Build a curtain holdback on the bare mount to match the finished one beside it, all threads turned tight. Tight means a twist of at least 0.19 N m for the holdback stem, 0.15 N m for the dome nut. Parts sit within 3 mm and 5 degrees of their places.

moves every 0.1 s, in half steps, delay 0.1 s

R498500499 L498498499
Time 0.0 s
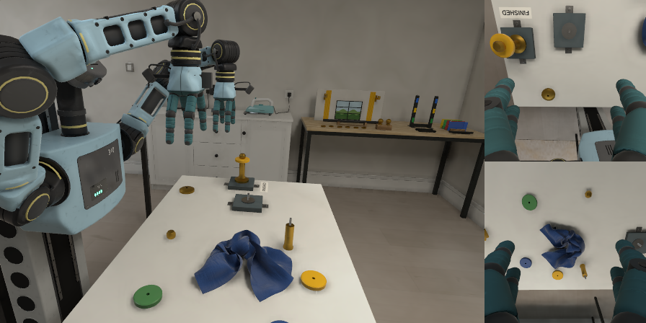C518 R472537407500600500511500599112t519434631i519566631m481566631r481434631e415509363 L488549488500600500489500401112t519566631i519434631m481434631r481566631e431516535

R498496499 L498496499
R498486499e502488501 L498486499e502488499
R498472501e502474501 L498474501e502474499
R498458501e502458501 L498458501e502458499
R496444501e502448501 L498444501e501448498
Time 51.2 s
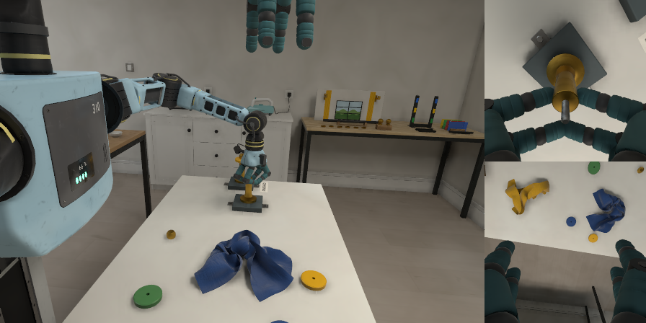C518 R508495343500600500493500600112t519434631i519566631m481566631r481434631e461467290 L512601479500600500580500560016t519516608i519484609m481494603r481505603e439524491

L472498495500664500500i500513492m500501500
L473498501500666500500t500492496r500499500
L475498507500666500500
L477498513502666499500
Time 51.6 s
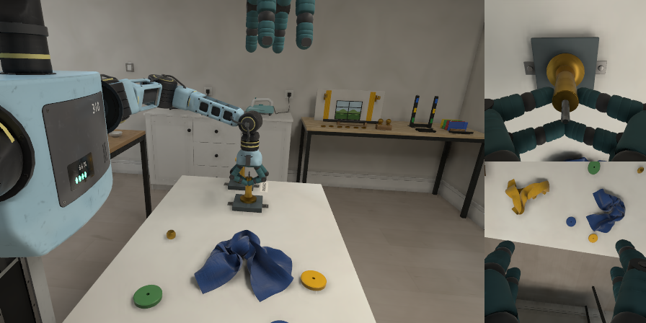C518 R508495343500600500493500600112t519434631i519566631m481566631r481434631e461467290 L508601478500600500597500477016t519516609i519484609m481493604r481506604e435525491

L481500515502664499500t500493496i500512492m500500499r500500499e483500505
L485500521500664500500m500499500e487498504
L492500523500666500500i500511493r500501500e490498503
L496498524500666500500e496500501
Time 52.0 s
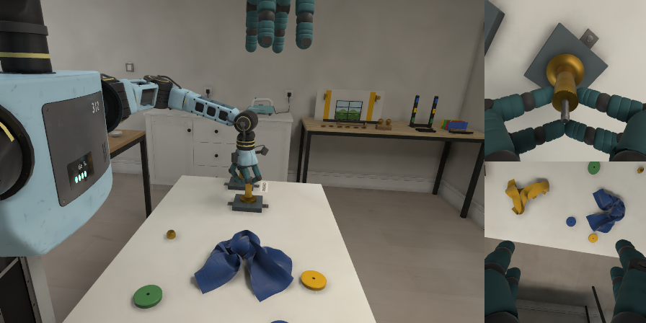C518 R508495343500600500493500600112t519434631i519566631m481566631r481434631e461467289 L505601481500600500543500410017t519516609i519483610m481492604r481507604e431526492

L503498524500666500500i500512492m500501499r500499499e502500499
L508500523500666500500e508498500
L514498519502666499500t500492495i500513491m500502499r500498499e514498498
L517498516502662499500e520496497
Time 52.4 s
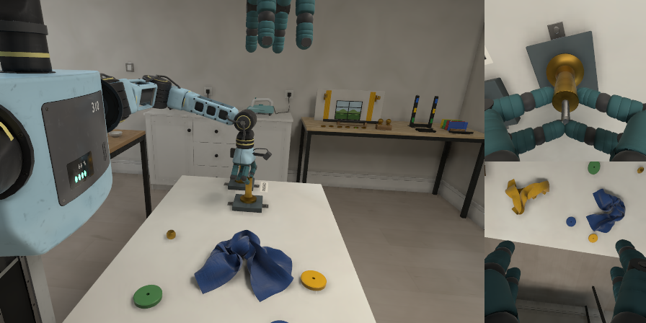C518 R508495343500600500493500600112t519434631i519566631m481566631r481434631e461466289 L505601485500600499457500410017t519516609i519484609m481492604r481507604e431526492

L520498511502650499500e524496496
L518498505500630500500e524496496
L513498503500590500500e519498495
L508498500500552500500e511498495
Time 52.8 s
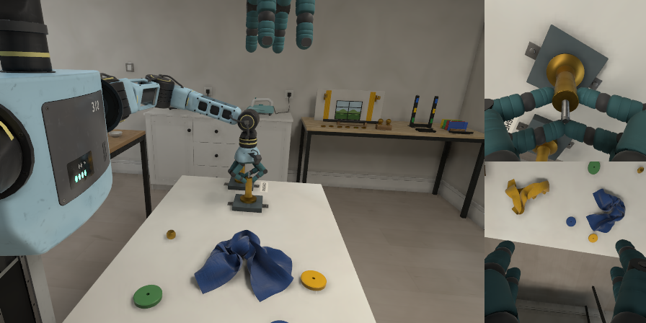C518 R508495343500600500493500600112t519434631i519566631m481566631r481434631e461466289 L507601487500600500407500463017t519516609i519484609m481493604r481506604e434525492

Le507500496
Lt500493496i500512492m500501500r500499500
L499498498
hold
